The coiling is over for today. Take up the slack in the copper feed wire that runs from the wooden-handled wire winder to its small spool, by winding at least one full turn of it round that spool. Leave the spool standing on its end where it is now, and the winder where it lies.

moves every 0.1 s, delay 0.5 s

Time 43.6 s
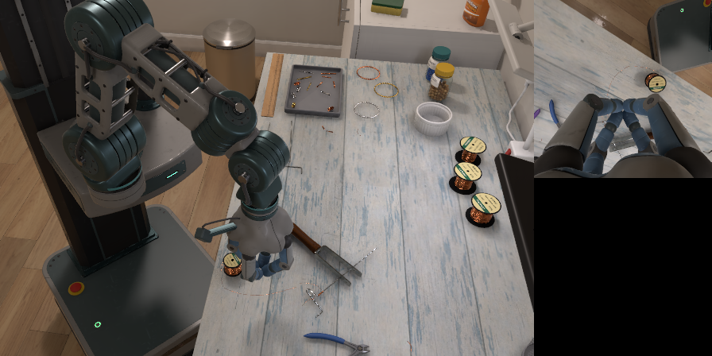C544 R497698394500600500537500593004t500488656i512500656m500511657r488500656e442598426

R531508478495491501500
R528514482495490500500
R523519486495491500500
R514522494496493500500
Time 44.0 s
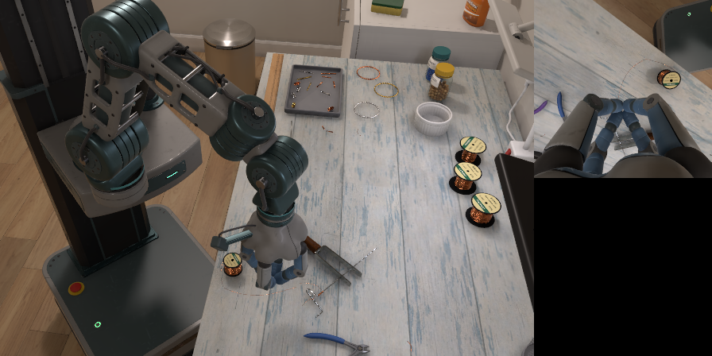C544 R504698389498600497531503595004t500488656i512500656m500511657r488500656e448600424

R507524501496495500500
R503521505
R504516506499498500500m500496498
R505509506
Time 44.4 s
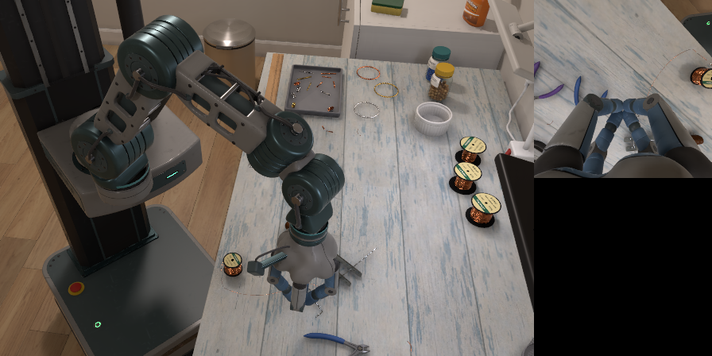C544 R516703381498600491518509598004t500488656i512500656m500511657r488500656e460606420

R506503507
R507501507
R508501506
R508500506
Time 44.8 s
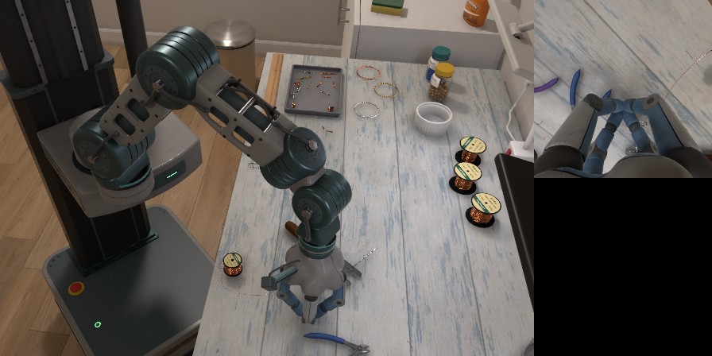C544 R519712381498599487512513598004t500488656i512500656m500511657r488500656e466610419

R508499507
R509499508m500497499
R509500508
R509500509
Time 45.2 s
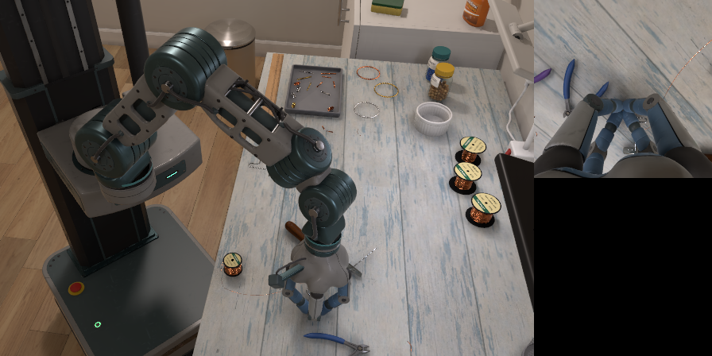C544 R522714384498599487511513599004t500488656i512500656m500511656r488500656e469611420

R510500509
R510500509t500502499
R509500507
R509500506500497499500
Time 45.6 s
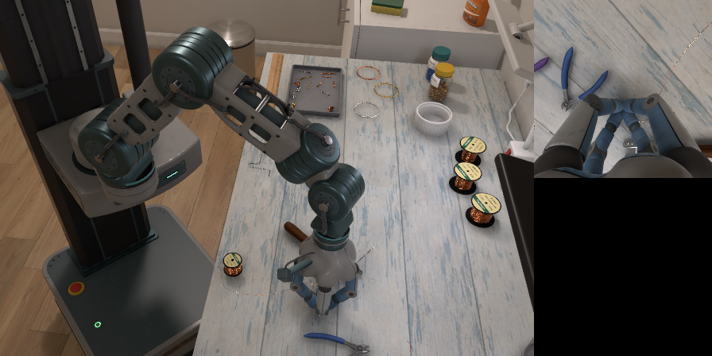C544 R526714387498599487511513599004t500488656i512500656m500511657r488500656e471612422

R510500504500493500500t500503499m500496498
R510500503500490500500
R508500501500490500500
R504500500500493500500
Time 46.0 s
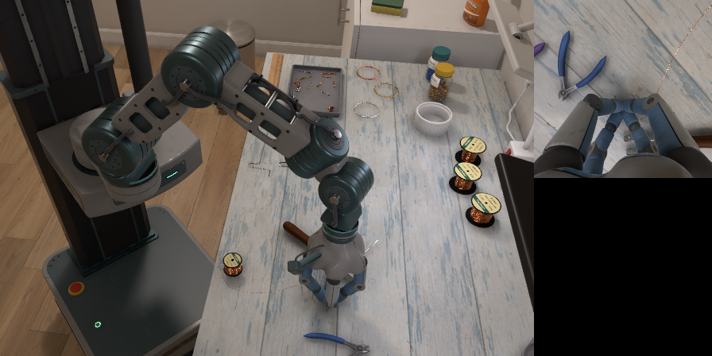C544 R530714391498599487511513599004t500488656i512500656m500511657r488500656e474613424

hold
hold
hold
R500500500
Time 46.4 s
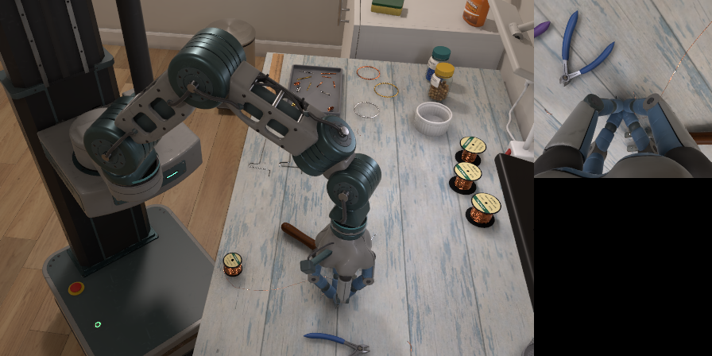C544 R534714393500599487500513599003t500489656i512500656m500511657r488500656e476614425

hold
hold
hold
hold
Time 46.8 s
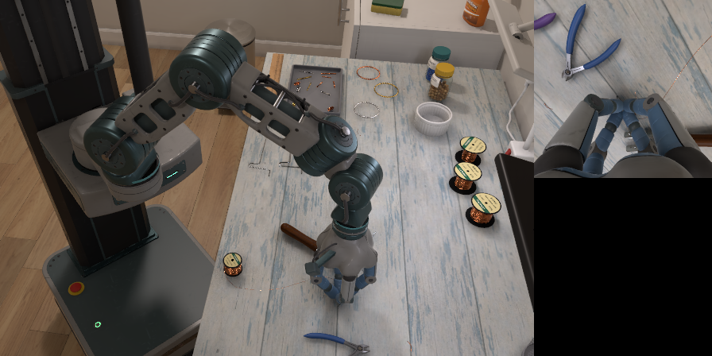C544 R535714393500599487496513599003t500489656i512500656m500511657r488500656e477614425

hold
hold
hold
hold
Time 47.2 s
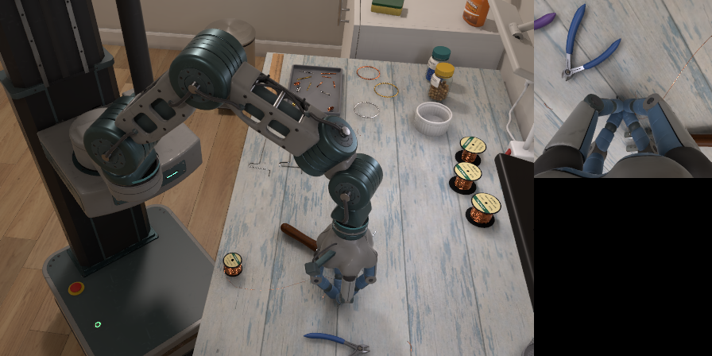C544 R535714393500599487496513599003t500489656i512500656m500511657r488500656e477614425

hold
Rm500495498
hold
hold
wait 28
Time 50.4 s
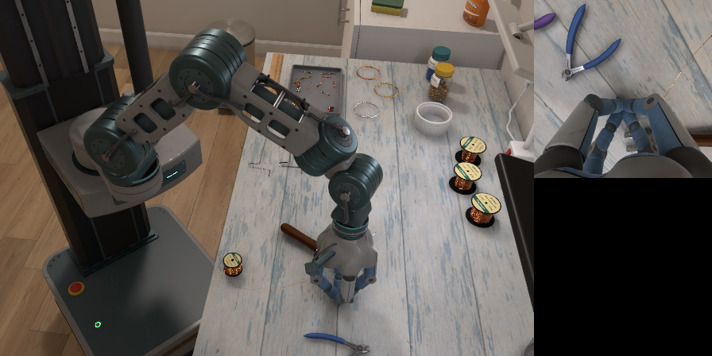C544 R535714393500599487496513599003t500489656i512500656m500511657r488500656e477614425

hold
hold
Rm500495498
hold
Rr502500499
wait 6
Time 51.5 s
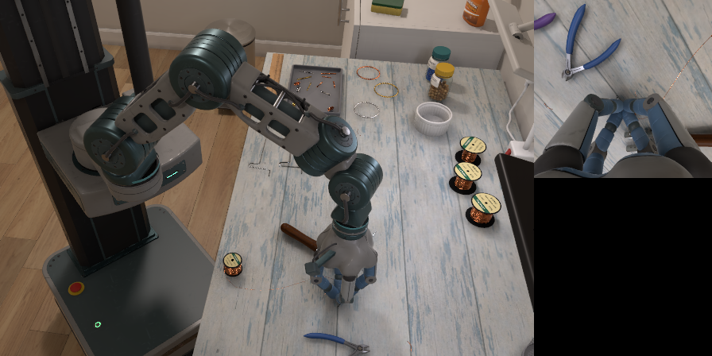C544 R535714393500599487496513599002t500489656i512500656m500510657r488500656e477614425

hold
hold
hold
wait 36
R500496499
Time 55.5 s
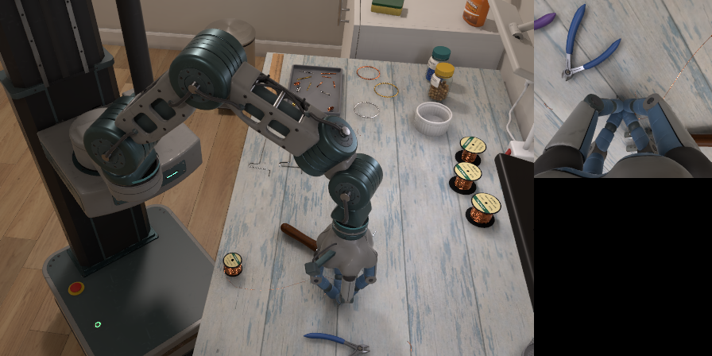C544 R535714393500599487496513599002t500489656i512500656m500510657r488500656e477614425

R500491497t500501500i501500500m500498499r499500500
R498489496501500500500t500495501i508500501m500505500r493500501
R495490495t500490501i513500501m500511500r487500501
R491493493501500500500
R488496491t500494500m500508500r493500500
R486498491501500500500i502500500r498500500
R486499492502500500500t500499500i499500500r501500500
